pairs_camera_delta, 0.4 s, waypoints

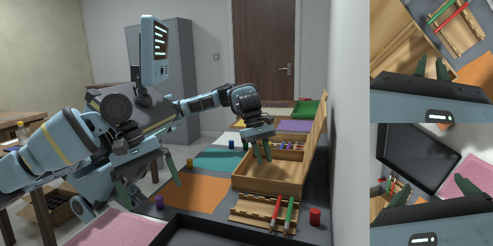R -73 161 584, 38 92 9, -90 39 -17, 110. L 278 129 887, 24 97 -6, -96 23 -12, 24. Base. Camera 495, -9 -96 -25

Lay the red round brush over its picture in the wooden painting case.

R: position x=+0 y=+0 z=+0 | L: position x=-9 y=+43 z=-92 rotation rx=+4.2 ry=+28.0 rz=-0.1 | base forward=+0 left=+0 turn_left=+0.0
